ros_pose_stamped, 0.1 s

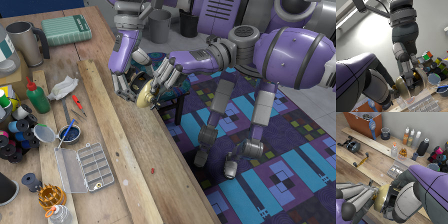R 453 -292 201, -9 50 -86, 82 -45 -35, 37, tips 18 26 122, 24 74 125, 4 82 126, -10 43 56. L 464 -253 218, 48 -45 -75, -55 51 -66, 0, tips 16 -36 124, 16 -59 125, 7 -44 64, -10 -42 56. Camera 821 -125 579, -63 -18 -75, -34 94 6
right_pose: {position: {x: 0.4531, y: -0.2922, z: 0.2012}, orientation: {x: -0.846, y: -0.462, z: -0.084, w: 0.250}}
right_gripper: {position: 0.0369}
right_thumb: {thumb_x: 0.0181, thumb_y: 0.0263, thumb_z: 0.1224}
right_index: {index_x: 0.0236, index_y: 0.0745, index_z: 0.1249}
right_middle: {middle_x: 0.0042, middle_y: 0.0819, middle_z: 0.1263}
right_ring: {ring_x: -0.0099, ring_y: 0.0430, ring_z: 0.0560}
left_pose: {position: {x: 0.4641, y: -0.2528, z: 0.2177}, orientation: {x: -0.374, y: 0.859, z: -0.323, w: 0.139}}
left_gripper: {position: 0.0000}
left_thumb: {thumb_x: 0.0160, thumb_y: -0.0364, thumb_z: 0.1239}
left_index: {index_x: 0.0160, index_y: -0.0589, index_z: 0.1252}
left_middle: {middle_x: 0.0069, middle_y: -0.0436, middle_z: 0.0635}
left_ring: {ring_x: -0.0099, ring_y: -0.0417, ring_z: 0.0564}

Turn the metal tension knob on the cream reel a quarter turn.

right_pose: {position: {x: 0.4529, y: -0.2923, z: 0.2014}, orientation: {x: -0.846, y: -0.463, z: -0.083, w: 0.251}}
right_gripper: {position: 0.0216}
right_thumb: {thumb_x: 0.0192, thumb_y: 0.0514, thumb_z: 0.1154}
right_index: {index_x: 0.0219, index_y: 0.0608, index_z: 0.1226}
right_middle: {middle_x: 0.0050, middle_y: 0.0596, middle_z: 0.1186}
right_ring: {ring_x: -0.0099, ring_y: 0.0426, ring_z: 0.0560}
left_pose: {position: {x: 0.4628, y: -0.2527, z: 0.2177}, orientation: {x: -0.341, y: 0.835, z: -0.389, w: 0.186}}
left_thumb: {thumb_x: 0.0199, thumb_y: -0.0724, thumb_z: 0.1050}
left_index: {index_x: 0.0227, index_y: -0.0245, index_z: 0.1053}
left_middle: {middle_x: 0.0069, middle_y: -0.0447, middle_z: 0.0628}
left_ring: {ring_x: -0.0099, ring_y: -0.0426, ring_z: 0.0555}
